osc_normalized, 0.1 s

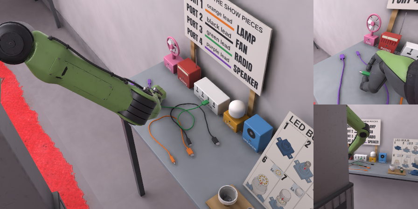R 307 -498 0, 37 30 -88, 62 -79 -1, 10, tips 18 29 107, 18 65 108, 7 43 74, -10 40 66. Base. Camera -735 -359 1127, 66 -11 -74, -25 -96 -8

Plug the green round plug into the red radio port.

[0.000, 0.000, -0.008, -0.003, -0.006, 0.000, 0.78, 0.000, 0.000, 0.000, 0.000, 0.000, 0.000, 0.000, 0.000, 0.000, 0.000, 0.000, 0.000, 0.000, 0.000, 0.000]
